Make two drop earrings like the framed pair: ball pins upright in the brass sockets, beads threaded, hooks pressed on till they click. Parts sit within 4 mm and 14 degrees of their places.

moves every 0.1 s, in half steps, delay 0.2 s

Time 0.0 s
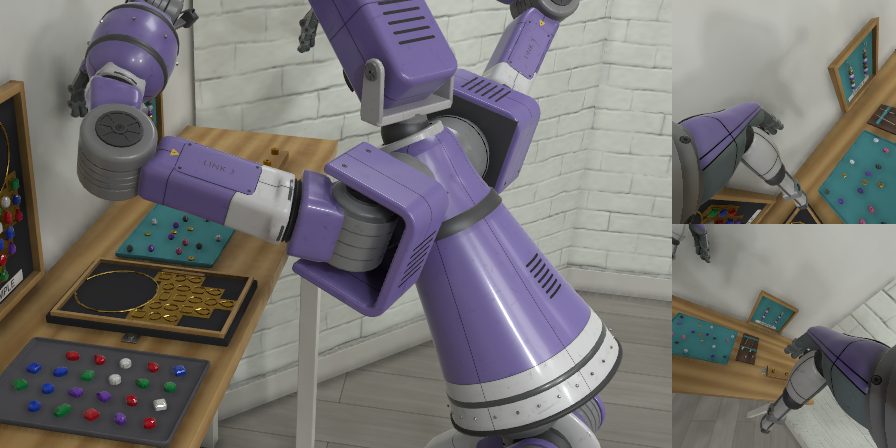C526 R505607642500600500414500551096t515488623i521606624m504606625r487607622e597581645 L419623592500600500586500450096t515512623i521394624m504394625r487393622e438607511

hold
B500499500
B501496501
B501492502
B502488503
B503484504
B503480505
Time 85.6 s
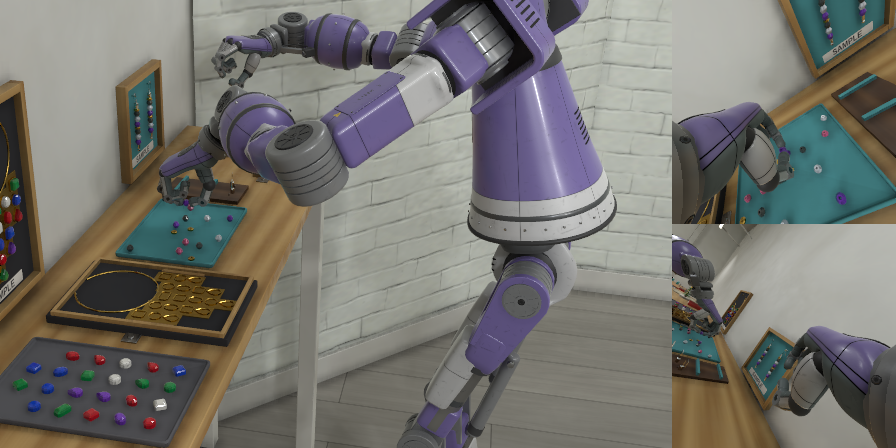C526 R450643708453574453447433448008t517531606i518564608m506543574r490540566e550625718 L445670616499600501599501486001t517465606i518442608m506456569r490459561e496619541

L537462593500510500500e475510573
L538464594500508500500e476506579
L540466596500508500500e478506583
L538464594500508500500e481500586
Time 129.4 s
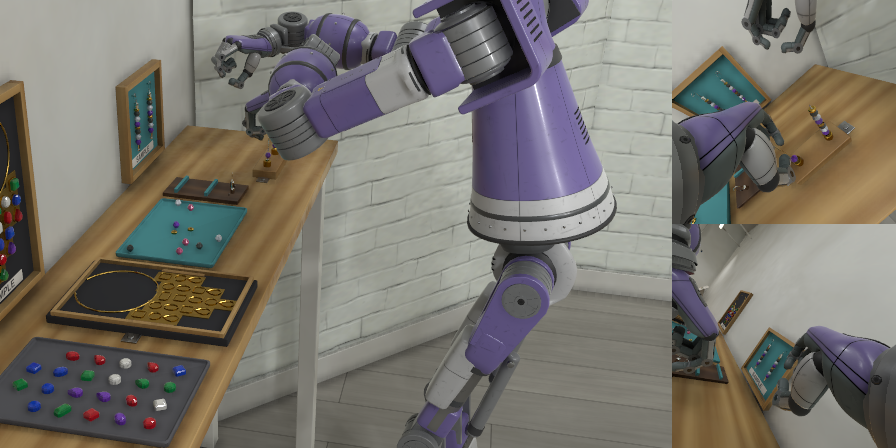C526 R450644708453574453447433448008t517531606i518564608m506543574r490540566e550625718 L475664678499600500594501466008t517469606i518436608m506457572r490460565e491624593

L493460471500520500500
L492484457500526500500m500500501
L489496447500530500500
L488512427498534499500
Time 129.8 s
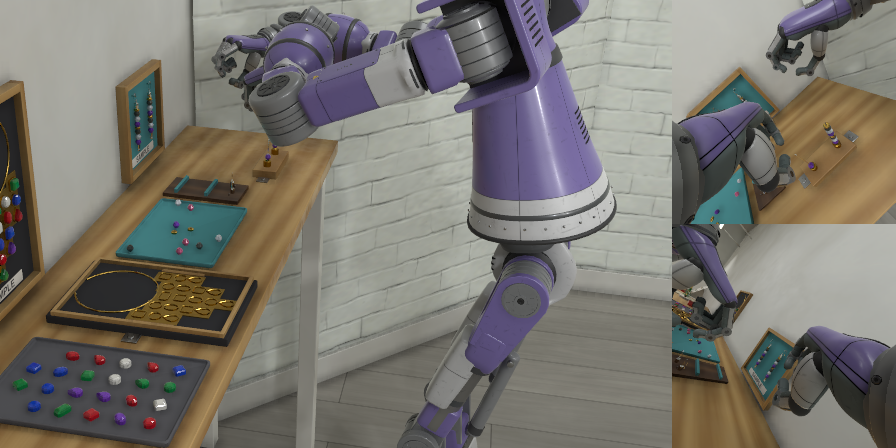C526 R450644708453574452447433448008t517531606i518564608m506543574r490540566e550625718 L474651675499600500591501459008t517469606i518436608m506457574r490460566e487618590

L485520412500534500500
L484524401500536500500e509490370
L482524399501536498500e517480371
L482526399500538497500
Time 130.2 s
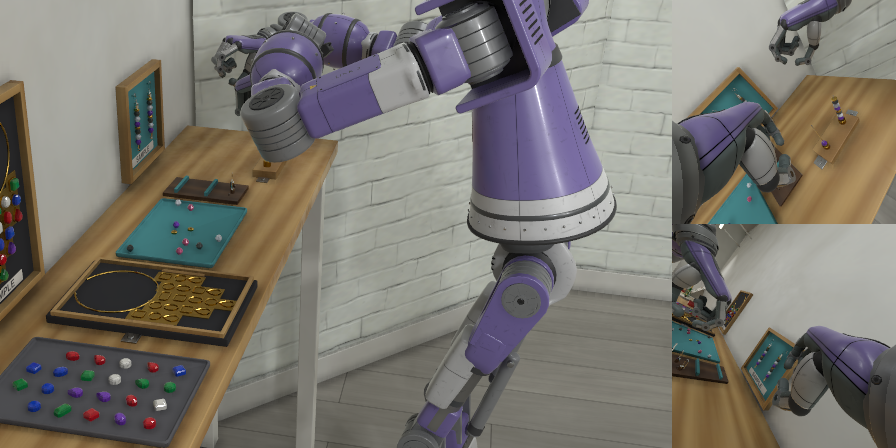C526 R450644708453574452447433448008t517531606i518564608m506543574r490540566e550625718 L471652658499600500578501437008t517469606i518436608m506457574r490460566e486617563

L483524402498536499500
L484524403500536500500
L484526401500538500500
L481524401500538500500
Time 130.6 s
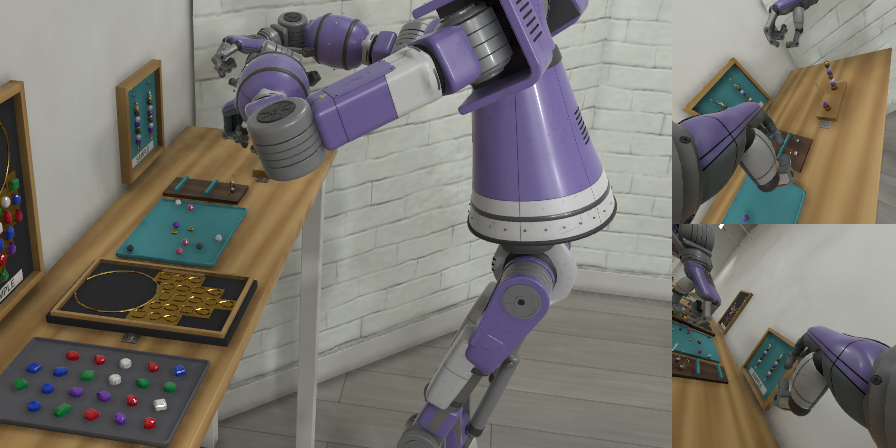C526 R450644708453574453447433448008t517531606i518564608m506543574r490540566e550625718 L468658636500600500558500418008t517469606i518436608m506457574r490460566e493611539

L481524401500536500500
L483524402500536500500
L484526403498538499500
L482530415498536499500
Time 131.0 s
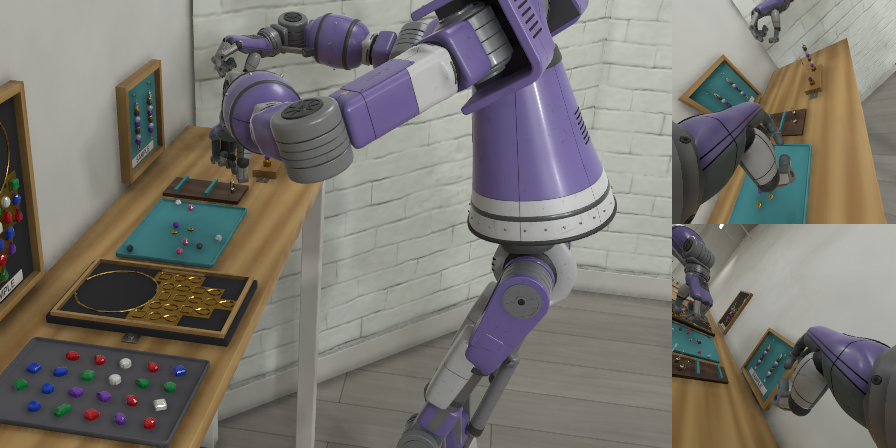C526 R450644708453574452447433448008t517531606i518564608m506543574r490540566e550625718 L464662618499600501537501407008t517469606i518436608m506457574r490460566e500605526

L482532431500532500500
L482538462500520500500
L484536492
L492526504
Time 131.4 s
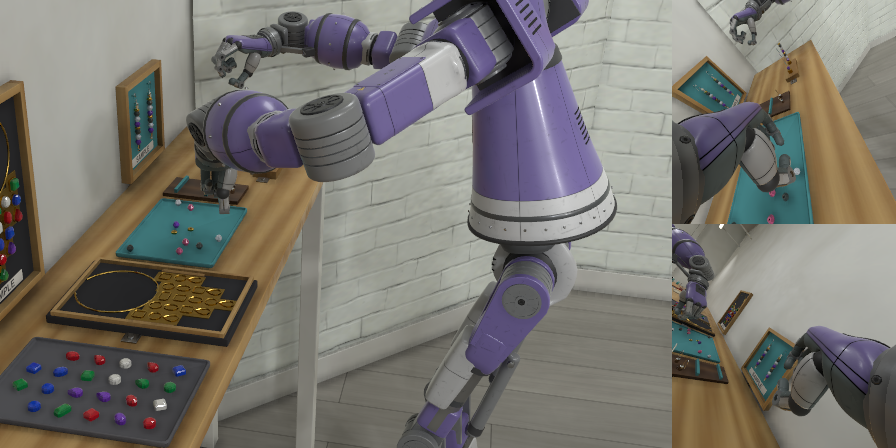C526 R450644708453574453447433448008t517531606i518564608m506543574r490540566e550625718 L461668600500600501513501401008t517469606i518436608m506457574r490460566e506602520

L497508503
hold
hold
hold
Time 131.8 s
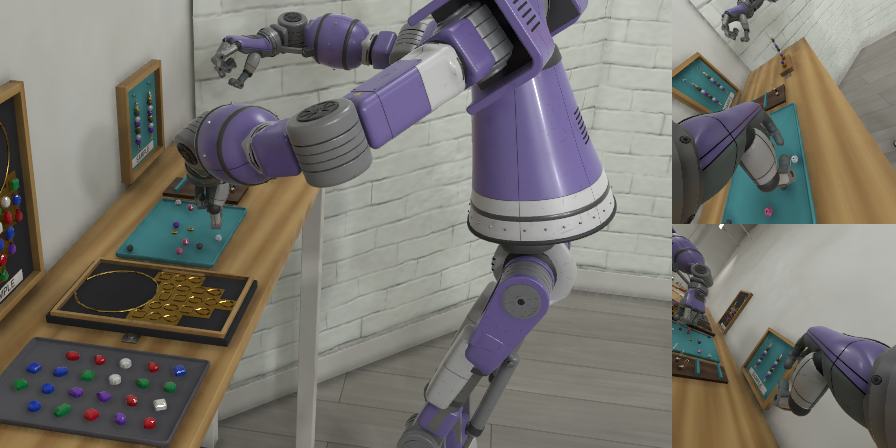C526 R450644708453574453447433448008t517531606i518564608m506543574r490540566e550625718 L458673599500600501509501400008t517469606i518436608m506457574r490460566e505605522

L499518502
L500536500
L502544501
L502534501e495508509
